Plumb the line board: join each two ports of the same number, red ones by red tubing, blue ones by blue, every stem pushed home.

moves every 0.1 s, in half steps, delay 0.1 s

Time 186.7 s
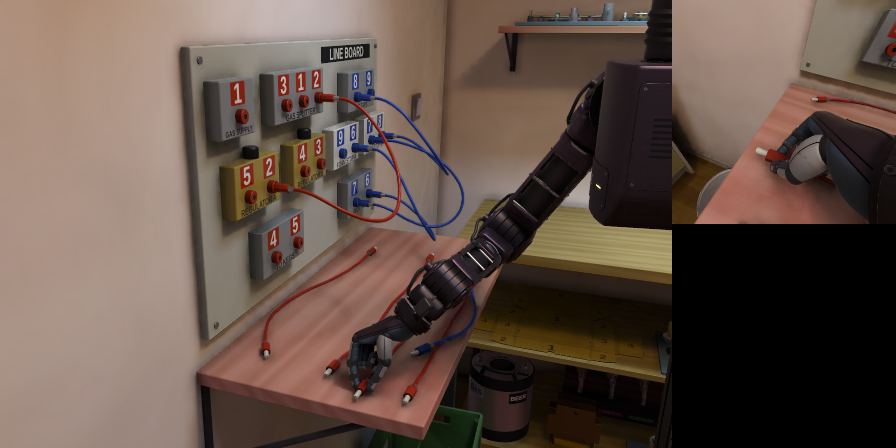C517 R510631467479586454409501542002t513529604i513550605m505537556r492533550l482533545e580593533

R526470527473516490500e525500538
R532472538462522485500e538500547
R536476548454526482500m500501498r499501499l500501499e553502554
R537480553450530481500e562500555
R539484557448530480500
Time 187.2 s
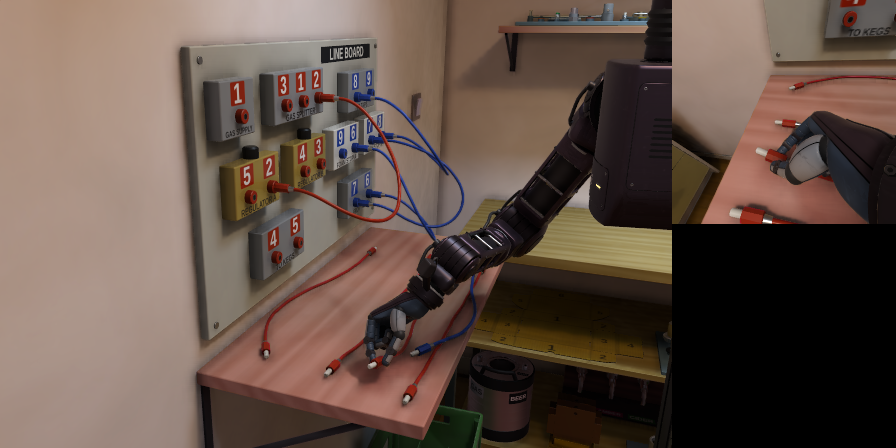C517 R518624476478572434419525554002t512529604i513550605m505537553r492535548l482534544e588593543

R540488560448530480500
R539492564448530480500r500501499l500501499
R540494567448530480500
R535492571448528480500
R528490574448528480500e558456560
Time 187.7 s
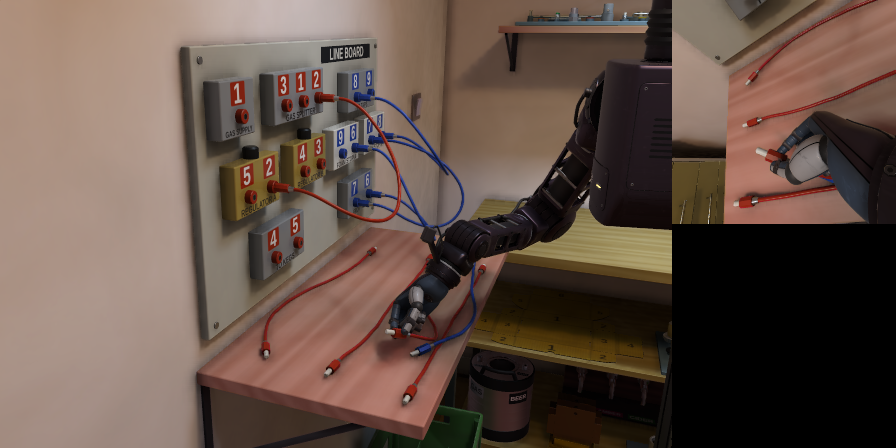C517 R528621492467540414442563552002t512529604i513550605m505538552r491536547l482535543e607590557

R510484576448528480500e538450559
R487478573448528480500e519452551
R457472561448530480500e490466534
R432466544448530480500e467482517
R416464528449528478500e452496500
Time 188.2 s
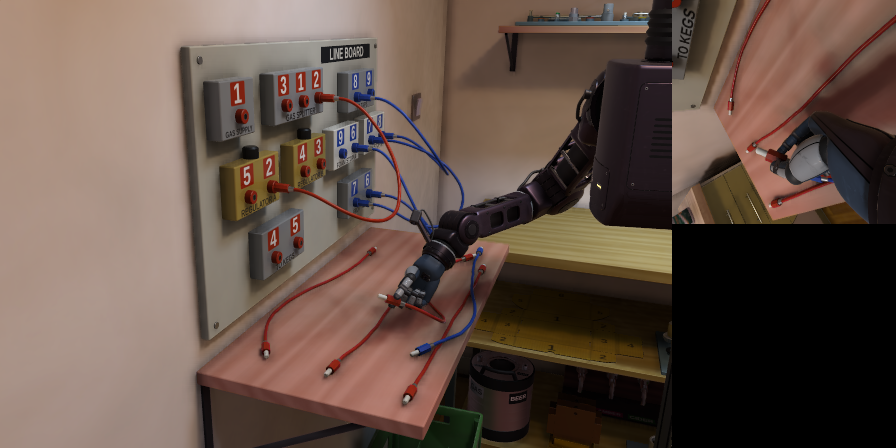C517 R524614510449507414467591527002t512529604i513550605m505538552r491536547l482535543e614580570

R407460520449528478500
R402458510451526480500
R400458503453524481500
R401464504459522482500
R408476509465518484500
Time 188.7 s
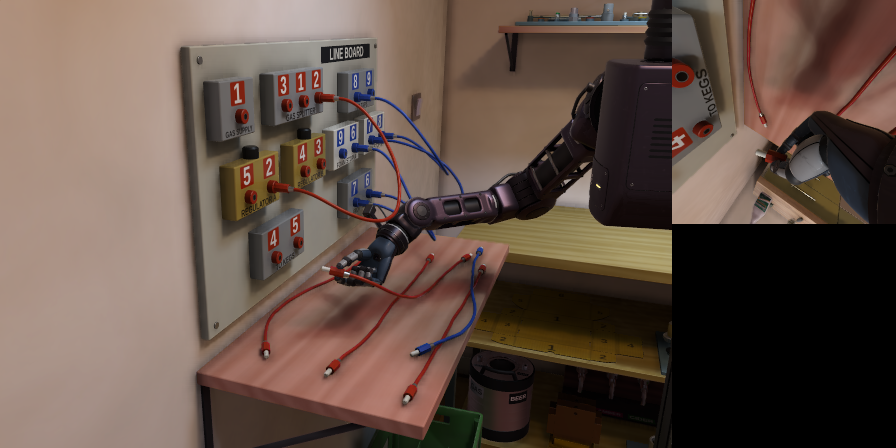C517 R499603515430483431487599489002t512529604i513550605m505538552r491536547l482535543e599581566

R426486513476514489500
R450494515487508494500
R475496509495504497500
hold
hold
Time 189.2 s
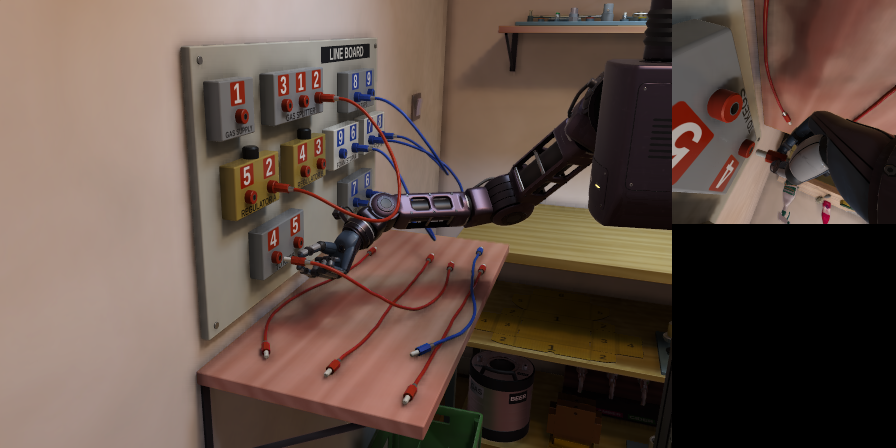C517 R484600518423478440492596475002t512529604i513550605m505538552r491536547l482535543e587582559

R502500497
hold
R497500498502502501500
R492498497501504503500
R491498499
R490498501
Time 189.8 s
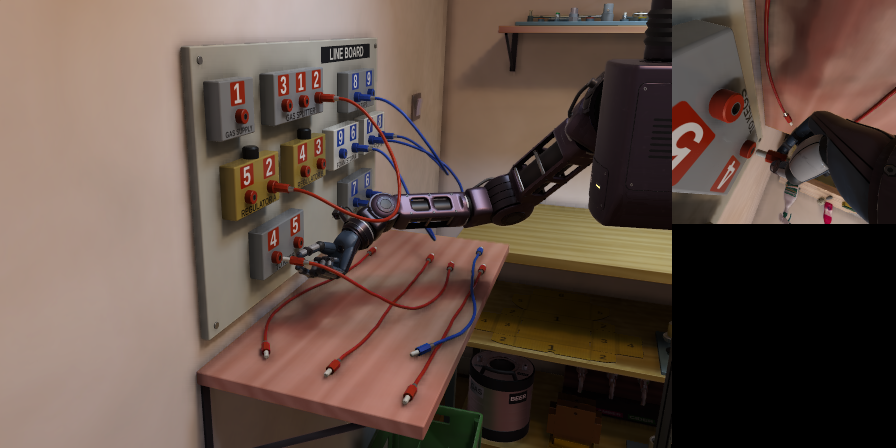C517 R483600518422478441491596475002t512529604i513550605m505538552r491536547l482535543e586582558

R492498502
R492498502
hold
hold
hold
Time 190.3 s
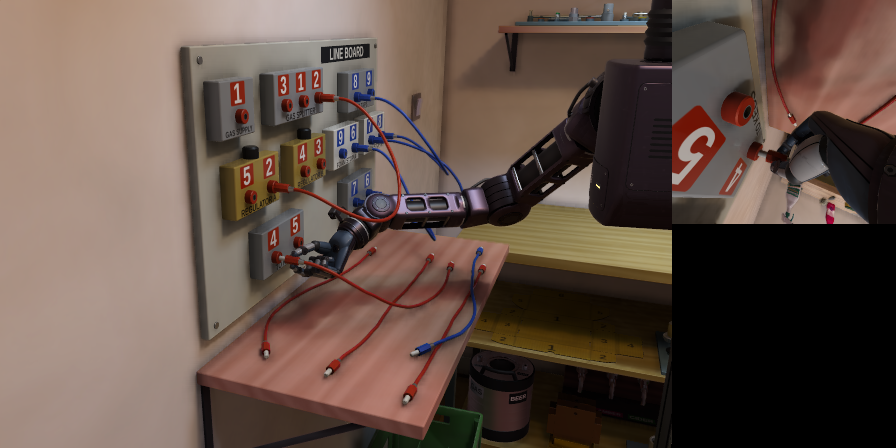C517 R481600519422478442491596475002t512529604i513550605m505538552r491536547l482535543e584582557

R493498500501500496500
R489498502498498492500
R485498504497498491500
R484496506496498492500
R485496504497498493500
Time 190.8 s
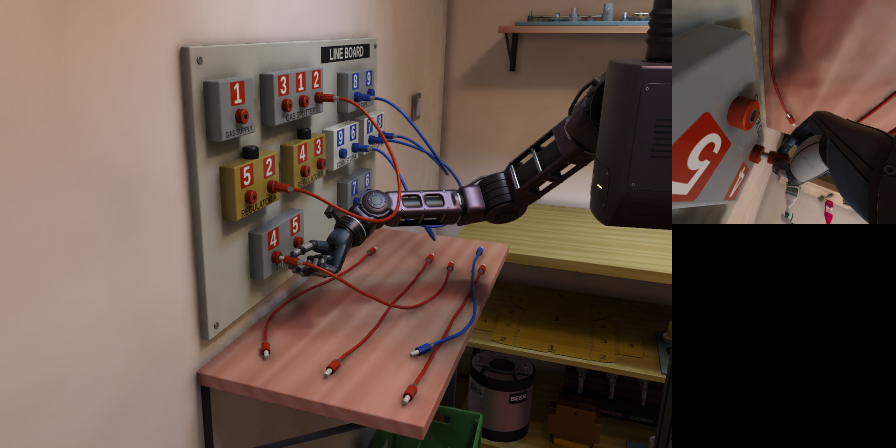C517 R480600520422481441496596474002t509530604i513550605m505538552r491536547l482535543e582581557

hold
hold
Rt508523490i505476489
R493498500501502503500t506518494i503481493
R497500498503504509500t502506498i501493498
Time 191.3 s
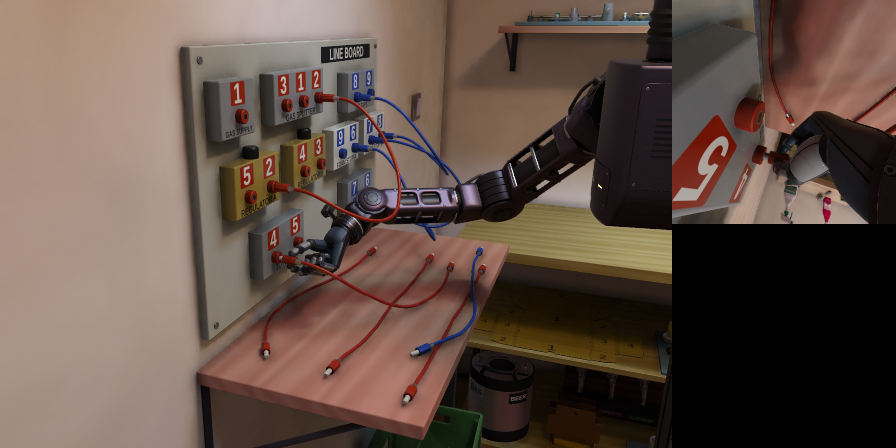C517 R479600520422482440499596473002t509530604i513551605m505538552r491536547l482535543e581580557

R501500496504506515500t500499500i500501500
R501500496504504512500t500497500i500502500
R502500497
R508498491
R516498487
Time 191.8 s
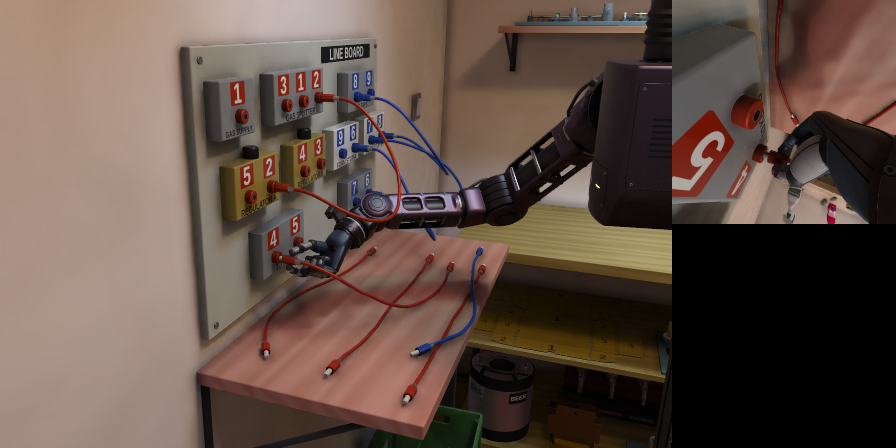C517 R479600520422478442491596475006t509527604i513553605m505538552r491536547l482535543e583582557

R523500484
R525500483
R518498488t500499500m500500501
Rt502499500m500500502r500498502l500499501
Rm500499506r500498505l500498505
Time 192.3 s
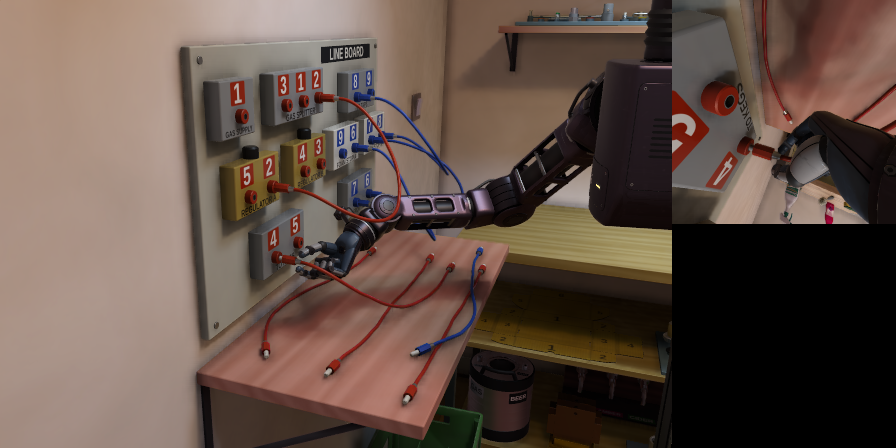C517 R484600517422478442491596475007t509526604i513553605m505538553r491536547l482535543e587583558

Rt503499501m500499504r500499504l500499504
Rm500499506r500500503
Rt502501501i500498500m500500506r500500505l501500504
Rt501505500i501495500m500500505
Rt500506500
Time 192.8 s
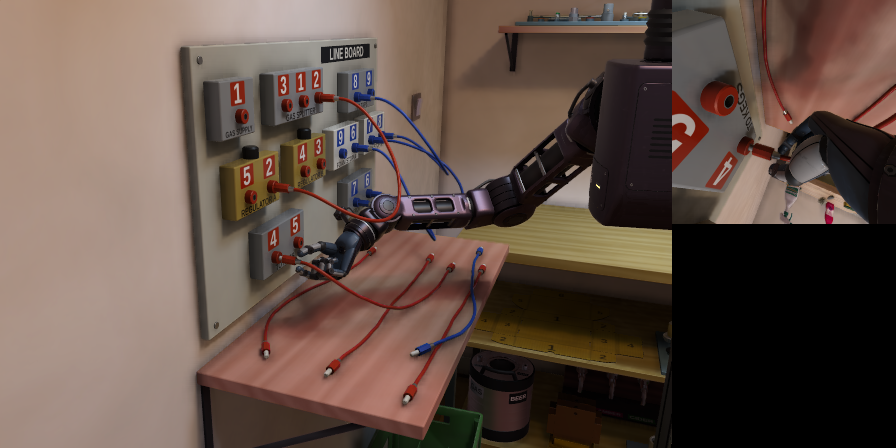C517 R484600517422478442491596475006t512525605i513553605m505536561r492534553l482533548e587583558

Rt500506500i500495500
Rt500505500i500495500
Rt500505500i500495500
Rt500506499i501494499
Rt500507499i501493498
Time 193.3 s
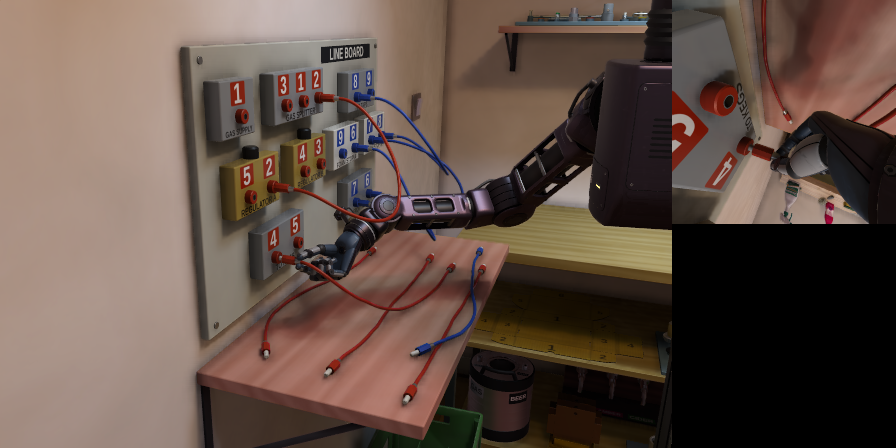C517 R484600517422478442491596475000t512531605i513547606m505537563r492534556l482533550e587583558

Rt500508499i501494499
hold
Rt502516494i503484494m500500498r500500498l500500499
Rt503526488i505473488m500500497l500500498
Rt503530484i506469483r500500497
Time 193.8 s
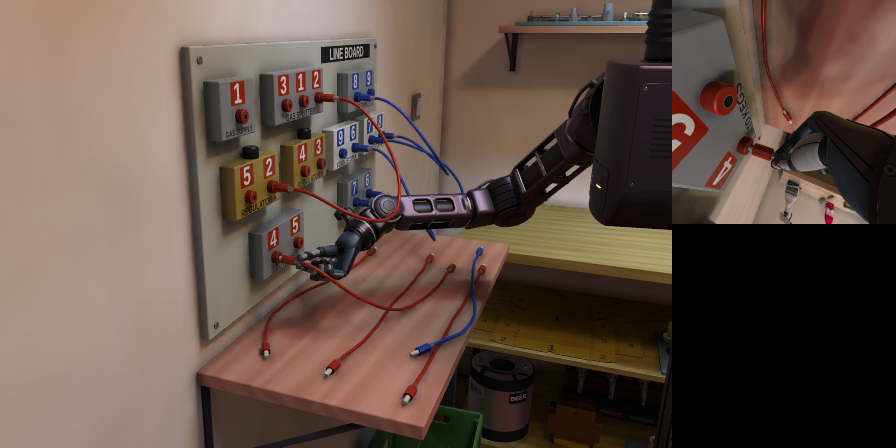C517 R484600517422478442491596475000t513534606i514546606m505537562r492534555l482533550e587583558

Ri505470484m500500497l501500498
Rt503529485m500500497r500500498l501500498
Rr500500498
R498500499m500500497r500500498l500500498
R491498503r500500498l500500498
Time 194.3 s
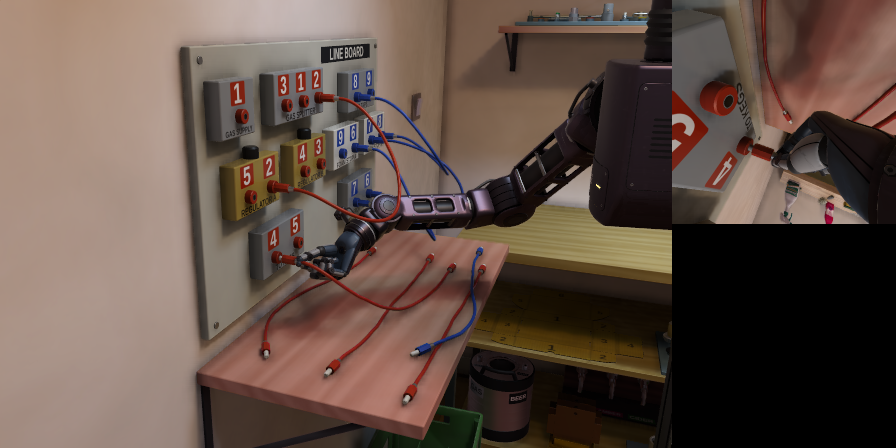C517 R484600517422478442491596475000t513536605i514543605m505537557r492534552l483533547e587583558

R480498508m500500497r500500498
R473496511r500500498l500500498
R470496513m500500498r500501498
R471496514m500501498l500501498
hold
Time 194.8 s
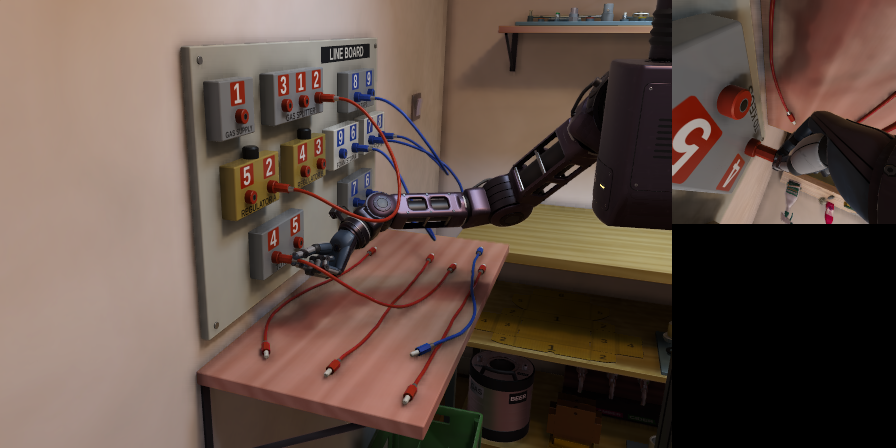C517 R481599518422478441491596475000t510533605i514545606m506537554r492534549l482533544e584582557

Rr500501499
R480500508l500501499
hold
Rr500501499
hold
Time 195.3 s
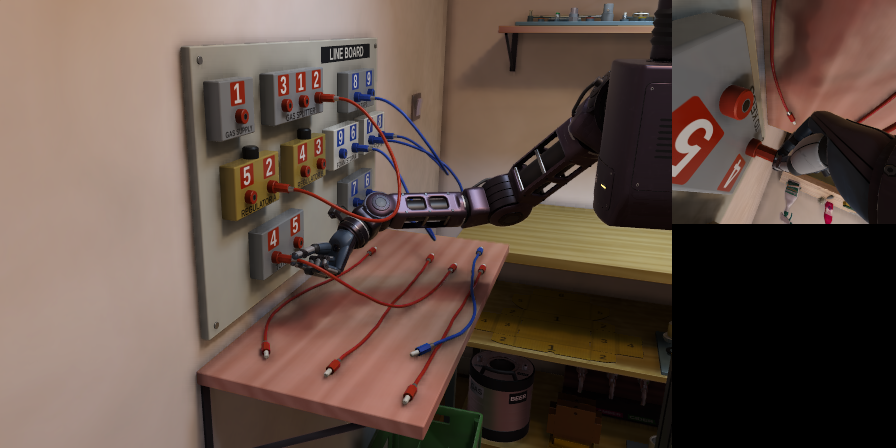C517 R481599518422478441491596475000t510533605i514545606m506538553r492535547l482535542e583582556

R484500506
R492502502
R498502499
R503502495
R506502494
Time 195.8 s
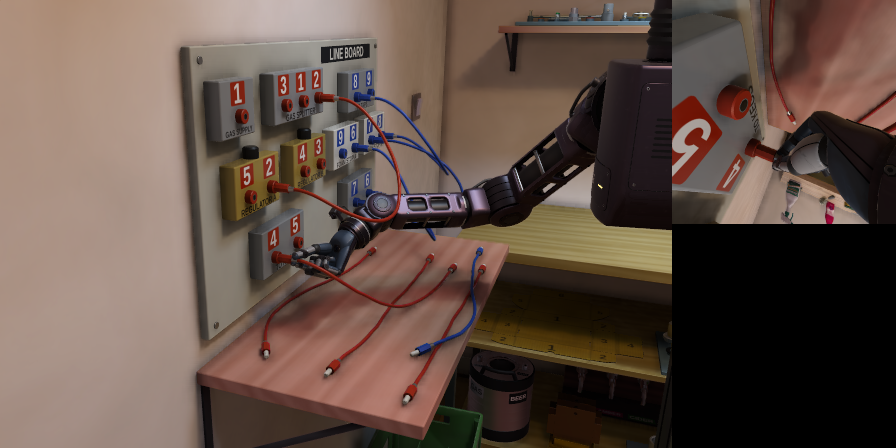C517 R482600518422477442491596475000t510533605i514544606m506538553r492536547l482535542e584582557

hold
hold
hold
Rt505527487i505476487m500500501r499500501l500500501
Rt503511495i501491495m500499505r500498502l501498502
Rt502494499i499507499m500501506r500499504l501498504
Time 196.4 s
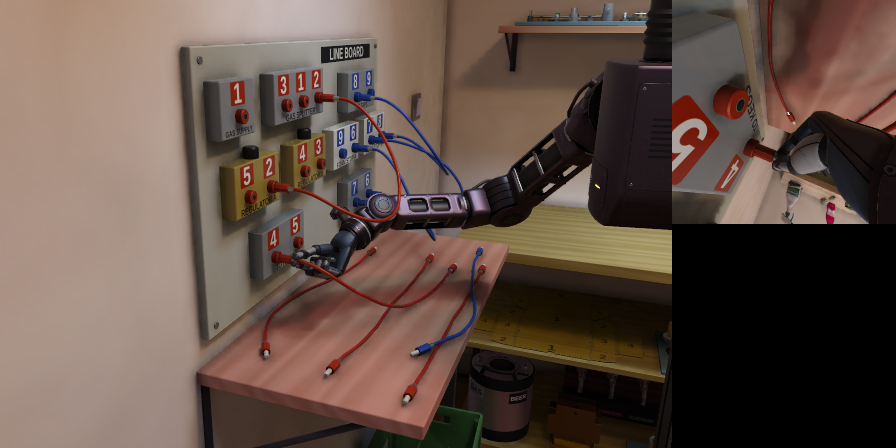C517 R482600518422477442491596475000t511533605i514544606m505538553r492536547l482535543e585583557

Rt502489500i499512500m500499508r500499507l501498506
Rt503487500i499515500r500499506
Rt501491500i499513500
R503500499t500497500i499504500r500500502
R501500498i500499501m500500501l500500501
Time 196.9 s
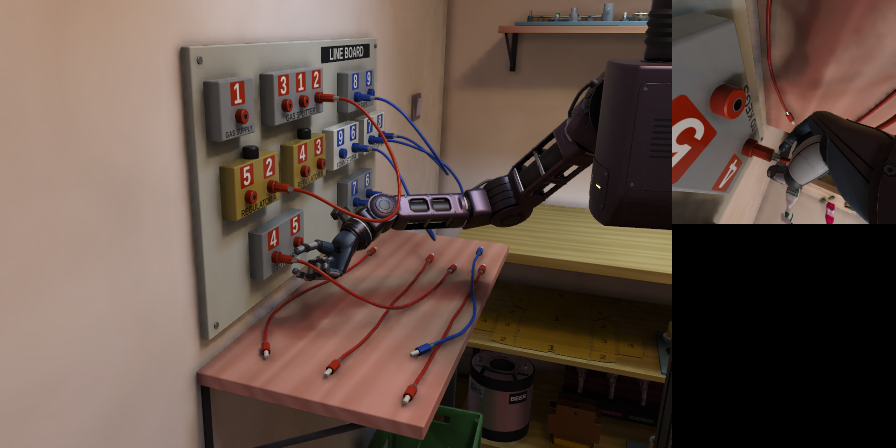C517 R482600518422478442491596475013t513521605i513559605m506536562r492533555l482533549e585583557

R507502504
R517504514503498499500i500498500e515494517
R537508524510488499500e523488530
R552512530520474499500
R565516536529464500500
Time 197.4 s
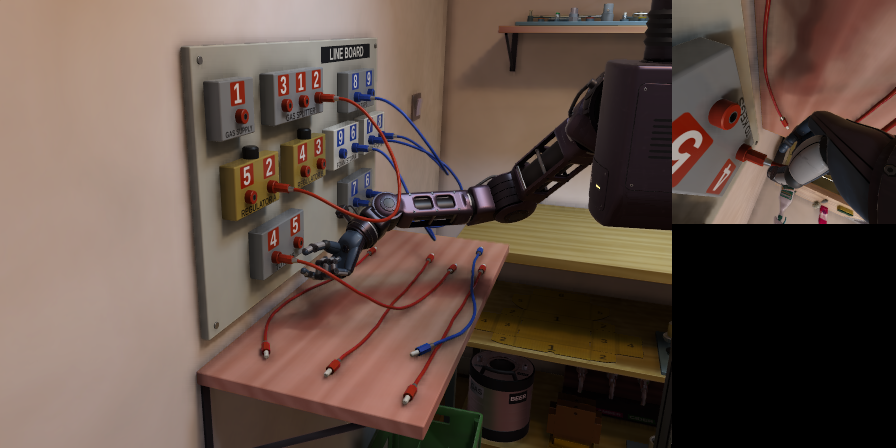C517 R487602521425481437493598479012t512522605i513557605m506536562r492534555l482533550e588582561

R574520540536456500500
R579522540539452499500
R578522538540452500500
R577522539542452502500
R577522539542454502500
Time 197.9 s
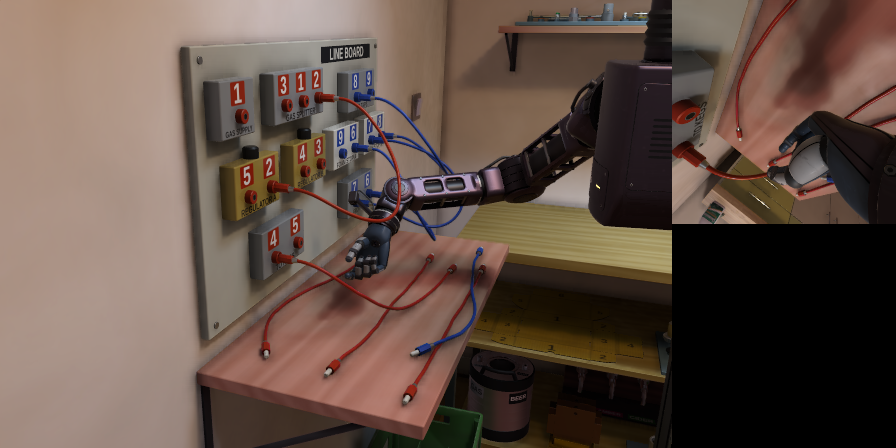C517 R508608531456506411495599510012t512522605i513557605m506536562r492534555l482533550e596574571

R577522539544454503500
R576522538543456504500
R575522535543456504500
R575520535544456503500
R575518535545456504500
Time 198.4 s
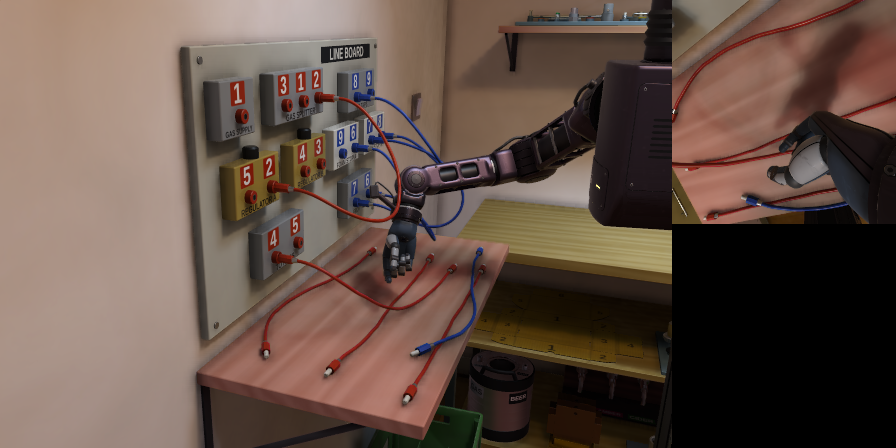C517 R529615542492541409481589542012t512522605i513557605m506536562r492534555l482533550e603566579

R572518536545458504500
R574518537547458505500
R572516536547460505500
R570514539547460505500
R566512541547462505500
